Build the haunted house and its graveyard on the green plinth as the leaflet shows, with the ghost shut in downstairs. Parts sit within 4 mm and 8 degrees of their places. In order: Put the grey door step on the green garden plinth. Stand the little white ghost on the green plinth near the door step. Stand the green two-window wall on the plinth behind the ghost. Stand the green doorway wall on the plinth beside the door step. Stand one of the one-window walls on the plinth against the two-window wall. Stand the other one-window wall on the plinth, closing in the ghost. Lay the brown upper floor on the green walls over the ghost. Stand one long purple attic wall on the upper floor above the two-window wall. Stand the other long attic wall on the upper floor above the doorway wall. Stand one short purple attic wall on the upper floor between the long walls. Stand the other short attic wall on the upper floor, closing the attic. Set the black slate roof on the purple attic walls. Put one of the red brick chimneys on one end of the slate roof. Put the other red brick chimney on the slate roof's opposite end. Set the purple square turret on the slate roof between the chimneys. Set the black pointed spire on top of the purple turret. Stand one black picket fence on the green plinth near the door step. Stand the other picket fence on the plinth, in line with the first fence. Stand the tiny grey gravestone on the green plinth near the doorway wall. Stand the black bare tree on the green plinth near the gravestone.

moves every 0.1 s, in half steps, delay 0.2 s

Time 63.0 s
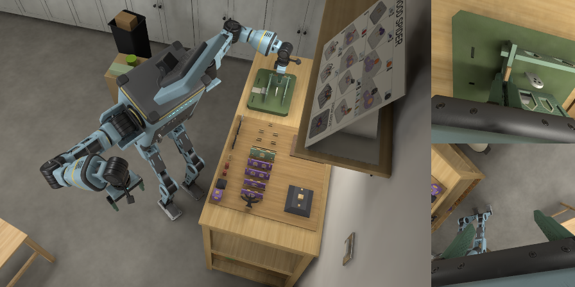C556 R414818404501600499428500431110e348798424 L591890629500600500472500404006e519823654

hold
L502500501
hold
hold
hold
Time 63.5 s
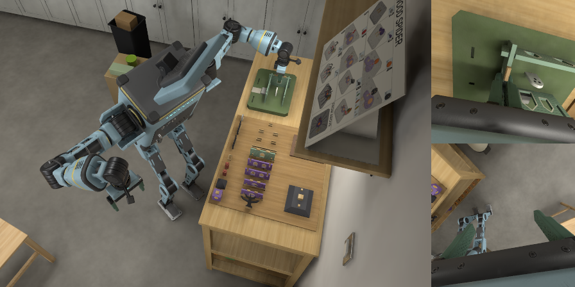C556 R414818404501600499428500431110e348798424 L591890629499600500472500404006e519823654

L500502500500500500522
hold
hold
hold
L500494500
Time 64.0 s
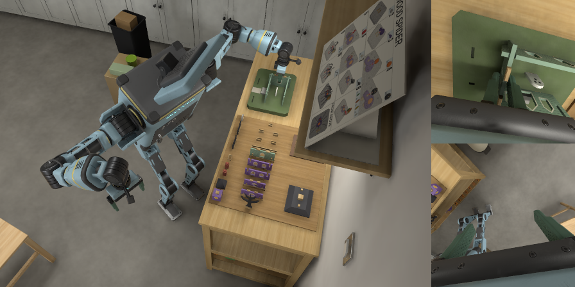C556 R414818404501600499428500431110e348798424 L591890629499600500472500404023e519823653

L498484499
L497470500
L497454500
L498444496
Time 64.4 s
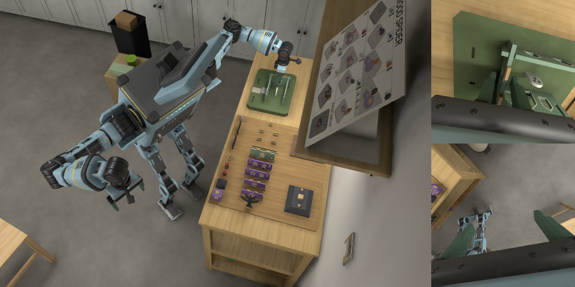C556 R414818404501600499428500431110e348798424 L591888629499600500472500404028e519823654

L498444486e500500500
L493452470
L485464444
L478476419
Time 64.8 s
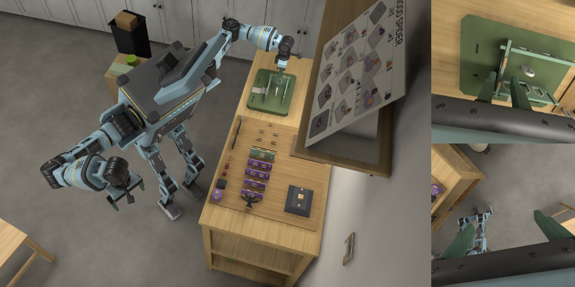C556 R414818404501600499428500431110e348798424 L590877628500600500472500404028e518822654

L474486404
L472494397e531500485
L470500393e541500478
L470504393e546498475
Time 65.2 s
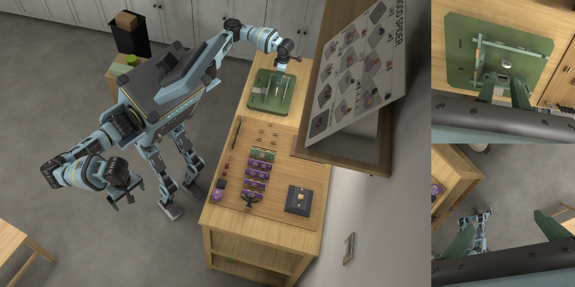C556 R414818404500600499428500431110e348798424 L586871612500600500472500404028e521821653

L470504393e550494470
L470504393499500502503e556494465
L469506395
L471502394
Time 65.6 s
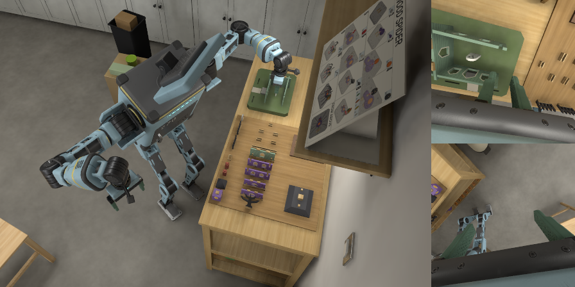C556 R414818404501600499428500431110e347797424 L580871588500600500472500404028e531820647

L470506396
L471504394
L471504394
L470504396
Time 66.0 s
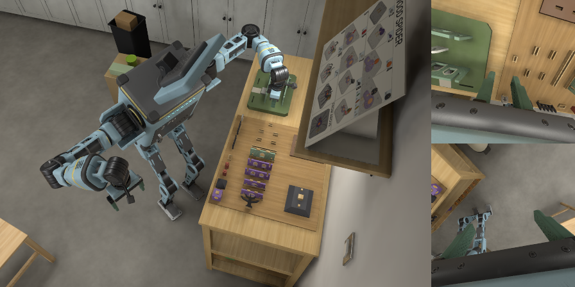C556 R414818404500600499428500431110e348797424 L574872565500600501472500404031e545818636

L470504396
L471504394
L471504394e546490397
L471508394e539488394
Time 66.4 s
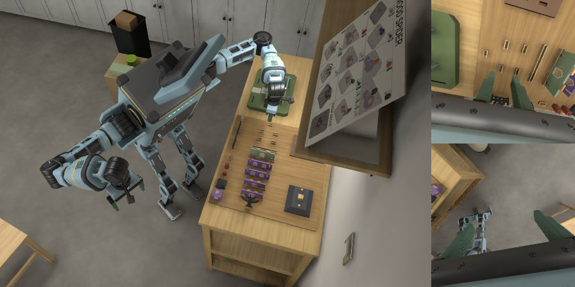C556 R414818404500600499428500431110e348797424 L568873542500600500472500404031e558816618

L471510394
L471514401
L476522415
L483524435
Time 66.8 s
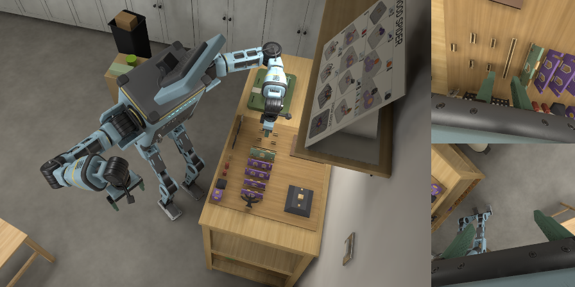C556 R414817404501600499428500431110e348798424 L562875518500600500472500404031e567814595

L490528463
L498524483
L499514494
hold
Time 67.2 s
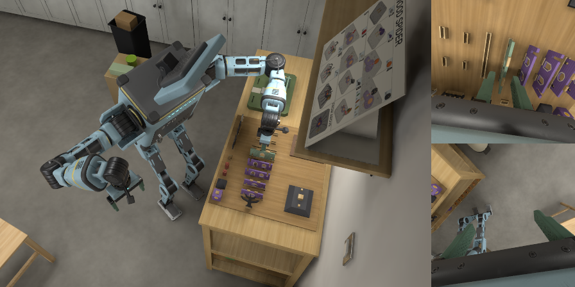C556 R414818404500600499428500431110e348798424 L558880504500600500472500404031e569816580

hold
hold
L500512500
L497528500
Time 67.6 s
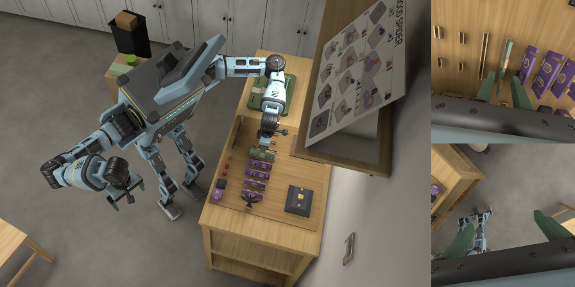C556 R414818404501600499428500431110e348798424 L557882503500600500472500404031e569817579

L497542500e500510493
L497548500
L500544500
L500534500
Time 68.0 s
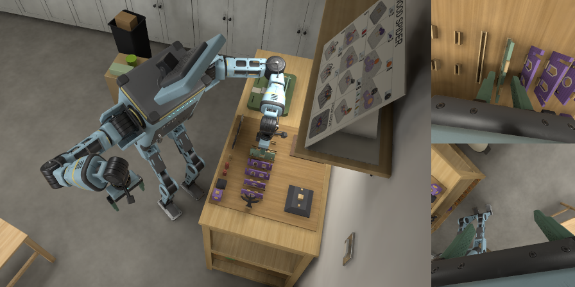C556 R414818404500600499428500431110e348798424 L557889503500600500472500404031e569819578

L500518500
hold
hold
L500500500500500500469
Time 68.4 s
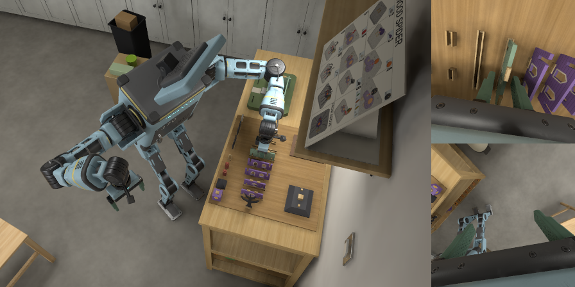C556 R414818404501600499428500431110e348798424 L557895503500600500472500404031e569822577

hold
hold
hold
hold
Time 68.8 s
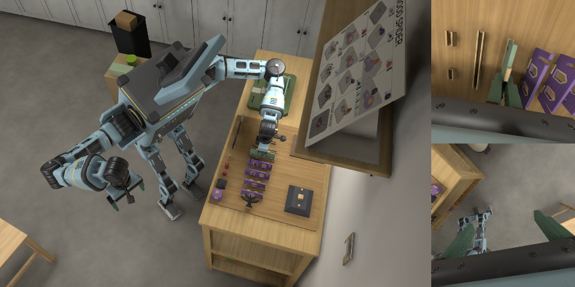C556 R414818404501600499428500431110e348798424 L557895503500600500472500404006e569822577

hold
L500486500
L500472500
L500460503
L502454511
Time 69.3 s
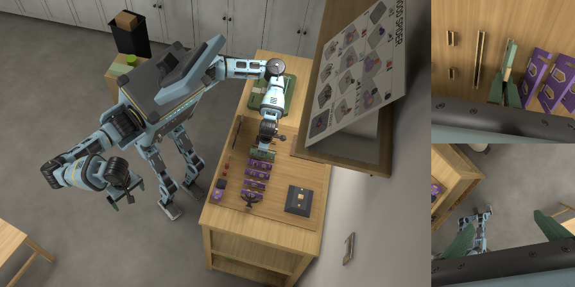C556 R414818404500600499428500431110e348798424 L557893503500600500472500404006e569822578

L507450530
L516450552
L520456574e490478577
L523464589
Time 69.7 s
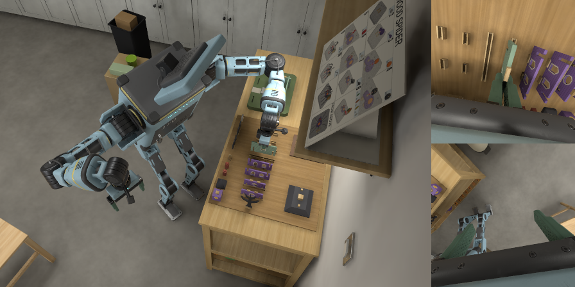C556 R414818404501600499428500431110e348798424 L558883508500600500472500404006e569818582

L526470596
L526474599
L529476599
L528478600
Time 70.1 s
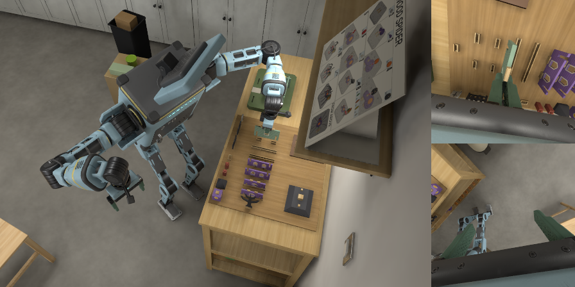C556 R414818404501600499428500431110e348798424 L563875527500600500472500404006e565815602

L526480599
L526478599
L528478600
L529478599501500498500
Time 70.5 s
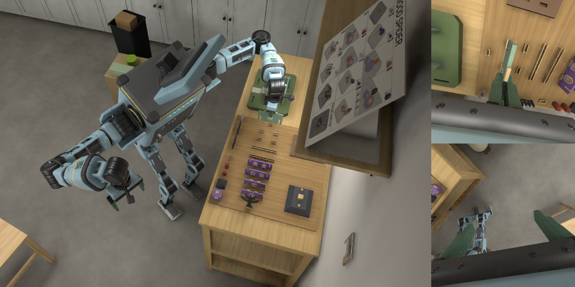C556 R414818404501600499428500431110e348798424 L569870549500600500472499404006e555816623

L529480599e441514563
L526482599e441518556
L526486599e443518547
L528488596
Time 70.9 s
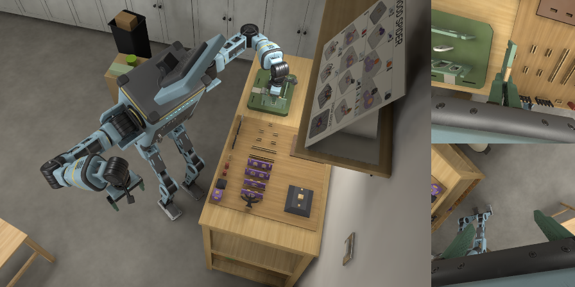C556 R414818404501600499428500431110e348798424 L575866571500600500472500404006e542818639

L524498582
L518506566
L512516541
L506522522
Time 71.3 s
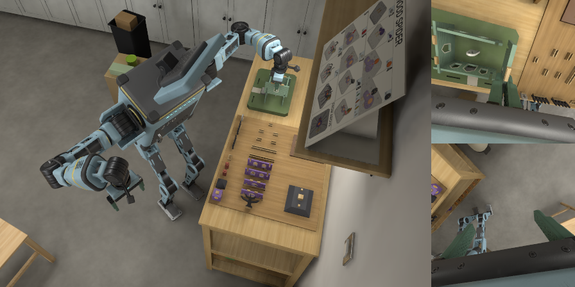C556 R414818404501600499428500431110e348798424 L580864591499600500472499404006e530821648

hold
L502504501
hold
hold
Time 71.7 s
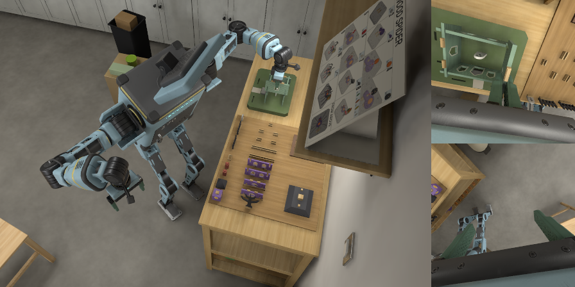C556 R414818404501600499428500431110e348798424 L581867595500600500472500404006e527821650

L499504502
L499512502
L499526502
L500538500e501506498
L498544499e497508500
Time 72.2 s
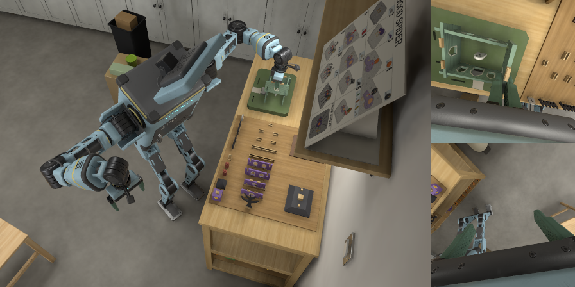C556 R414818404501600499428500431110e348797424 L581869595500600500472500404006e527821650

L500542500
L499532502
L501516498
L500514500
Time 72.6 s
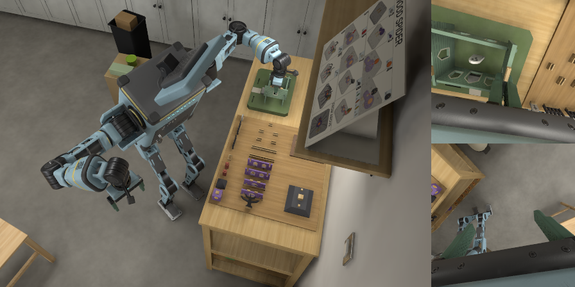C556 R414818404500600499428500431110e348798424 L581879595500600500472500404006e526822650

L500516500
L500524500
L500530500
L498532499
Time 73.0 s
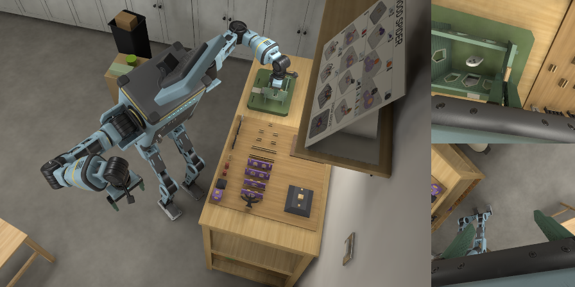C556 R414818404501600499428500431110e348798424 L581882595500600500472500404006e526822650

L498530499
L500524500
L500518500
hold
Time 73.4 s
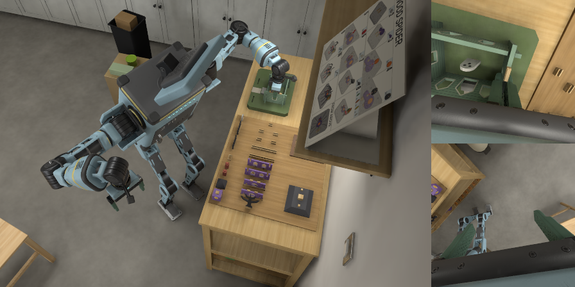C556 R414818404501600499428500431110e348798424 L581889595500600500472500404006e527821649

hold
hold
L500504500
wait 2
R503500500 L500500500
hold
